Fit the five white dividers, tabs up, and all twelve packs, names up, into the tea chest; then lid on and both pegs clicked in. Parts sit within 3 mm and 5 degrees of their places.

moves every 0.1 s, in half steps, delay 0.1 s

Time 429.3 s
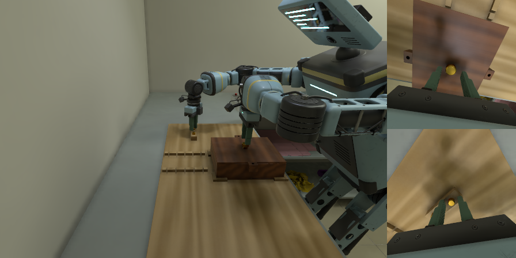C522 R501617531501600498547501588030e569553567 L552597456500600501495499600045e563545380

R500500500500500502470
hold
hold
hold
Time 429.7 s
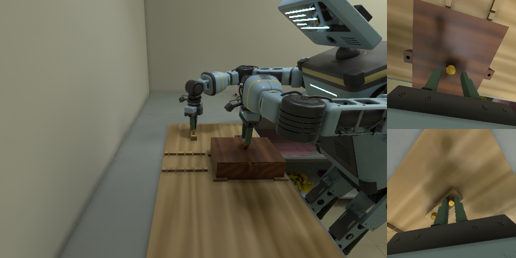C522 R501617531500600498547502588015e569553567 L552598456500600501495499600045e563545380

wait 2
R500488500 L502490490
R500472500 L505478478
R504448496 L510468448
R513432489 L520468419
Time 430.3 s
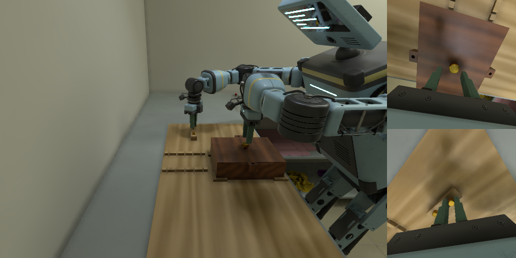C522 R501613531500600498547502588014e569551568 L552595453500600501495499600045e563544378

R531420469 L527482391
R552422448e509462514 L530496377e551498384
R571436433e509466514 L530504371e566502381
R586454422e508478508 L532504371e577504385
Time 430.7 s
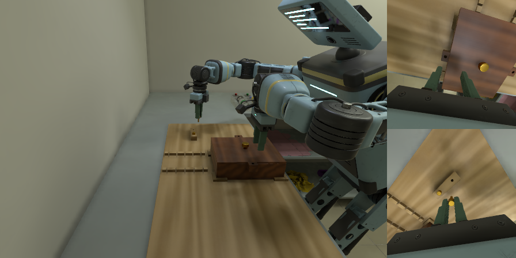C522 R509597523499600498547502588014e571545571 L558591429499600501495499600045e571542357

R592478416e502490502 L532506371e591508388
R594496414e496496494 L530506371e603508395
R594506414e489500485 L530506373498502498500e610508407
R592506412e483498475 L530504377e616504421
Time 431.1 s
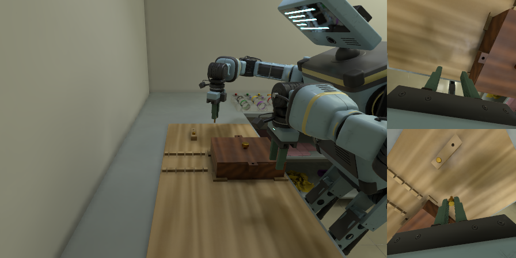C522 R529593506500600499547501588014e572542571 L565592402500600501495499600045e590544333

R590506416 L525506397
R584504422 L518506423
R565508441 L510506456
R544506458 L503502482
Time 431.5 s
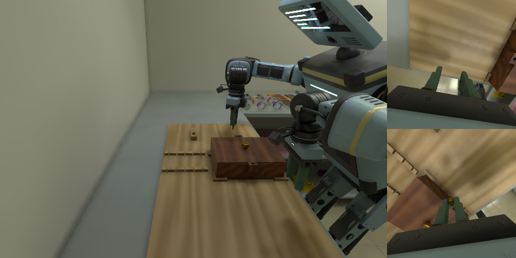C522 R547594489500600499547501588014e568541565 L570594382500600501496499600045e612545320

R523506479 L500502496
R508504492
R502502498
hold
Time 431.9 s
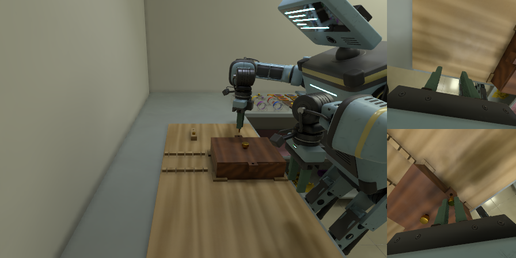C522 R552595485501600498547501588014e566542562 L570594381500600500496500600045e615545319

hold
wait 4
R500504500
R500508500
R500510500
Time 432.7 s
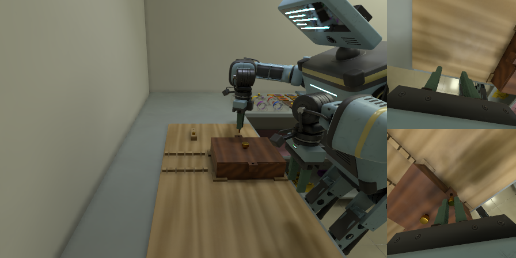C522 R552595485501600498547501588014e565542562 L570594381500600500496500600045e615545319

R500512498
R500512498
R500510500
R498508500
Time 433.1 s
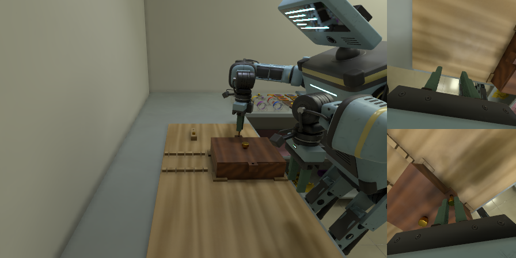C522 R552598485501600498547501588014e565544561 L570594381500600500496500600045e615545319

R500510500
R500510500
R500510500
R500510500
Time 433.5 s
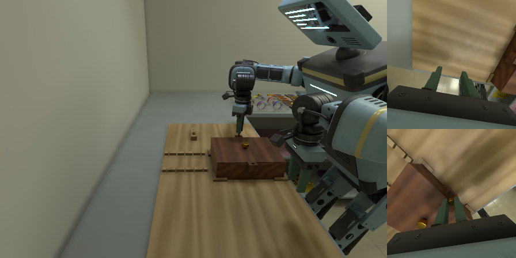C522 R552600485500600498547501588014e565545561 L570594381500600500496500600045e615545319

R500510500
R500512500500500498500
R500512500
R500510500
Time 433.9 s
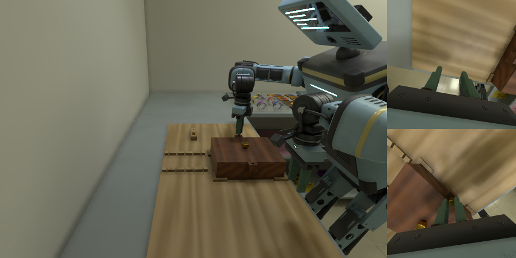C522 R551601485501600498547501588014e565546561 L570594381500600500496500600045e615545319

hold
hold
hold
R500502500500500500511
hold
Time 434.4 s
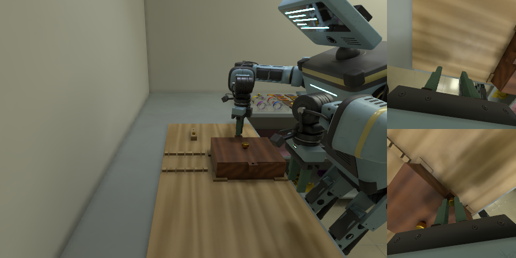C522 R551602485501600498547501588014e565546561 L570594381500600500496500600045e615545319

hold
hold
R500498500
R500492500e500488500
R500486500500502500500
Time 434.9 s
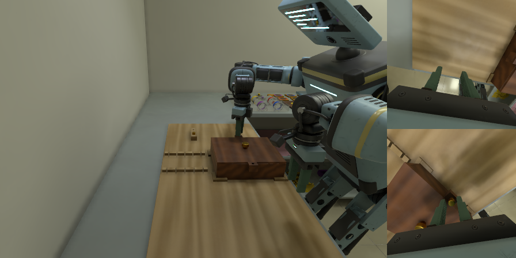C522 R552602485501600498547501588025e565546561 L570594381500600500496500600045e615545319

R500480500
R500482500500502500474
R500486500
hold
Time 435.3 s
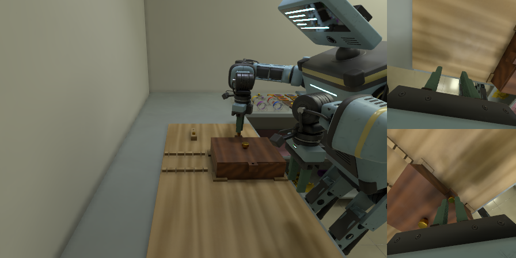C522 R551598485501600498548501588010e565544561 L570594381500600500496500600045e615545319

R500498500
R500502500
R500506500
R500510500
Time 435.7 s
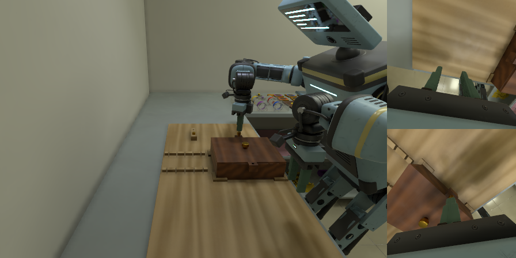C522 R551598485501600498548501588000e565543561 L570594381500600500496500600045e615545319

R500512500
R500514500
R500514500
R500518502
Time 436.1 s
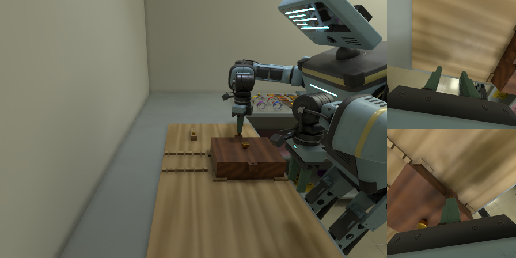C522 R552600485501600498548501588000e565544561 L570594381500600500496500600045e615545319

R500522502
R500526502
R500526500
R500524502
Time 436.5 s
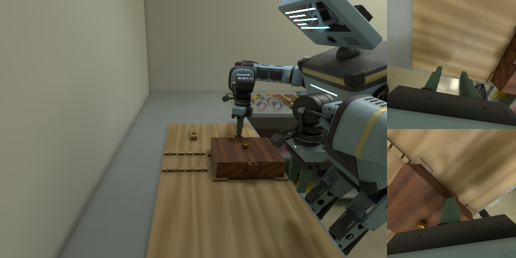C522 R552602485501600498548501588000e565546561 L570594381500600500496500600045e615545319

hold
hold
R498518502
R498510502500500498525
R498504502
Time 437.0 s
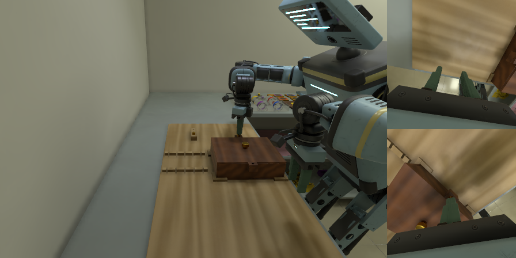C522 R552602485501600498548501588000e565546561 L570594381500600500496500600045e615545319

R500500502
R502498502
hold
R500504500
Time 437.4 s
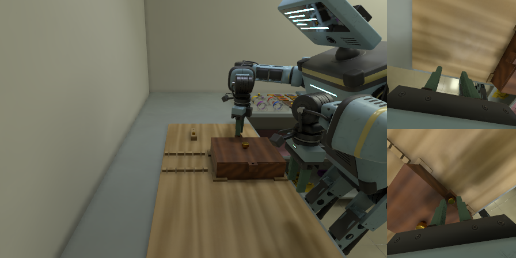C522 R552601485501600498548501588025e565546561 L570594381500600500496500600045e614545319

R500510500
R500512500
R500510500
hold
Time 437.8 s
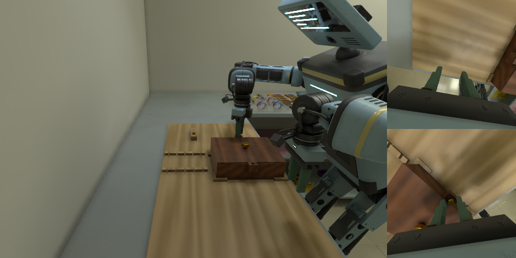C522 R552603485501600498548501588025e565547561 L570594381500600500496500600045e615545319

hold
R500502500500500500475
hold
hold
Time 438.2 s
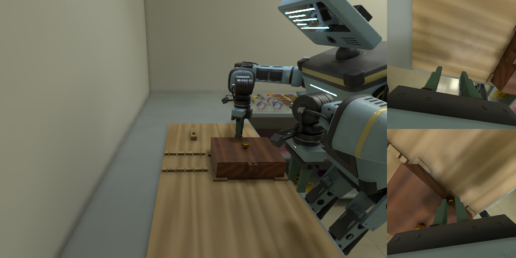C522 R552604485501600498548501588015e565547561 L570594381500600500496500600045e615545319

hold
R500500500
hold
R500498500
R500496500
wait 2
R500500500
R500502500500500500511
hold
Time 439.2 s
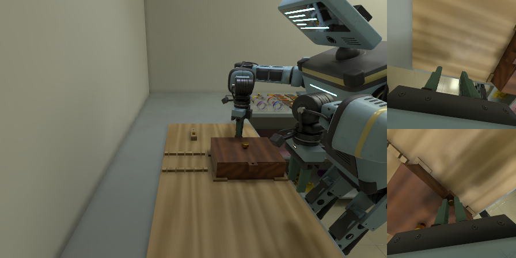C522 R552604485501600498548501588016e565547561 L570594381500600500496500600045e615545319

R500500500
R500490500
R500478502500500500505
R492468506
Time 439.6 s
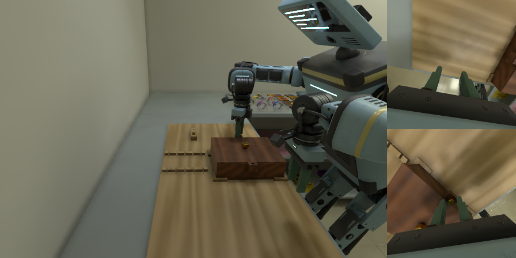C522 R551602485502600498548501588030e565547561 L570594381500600500496500600045e615545319

R477466515e504476506
R450484532e509484516
R424504549
R405518562
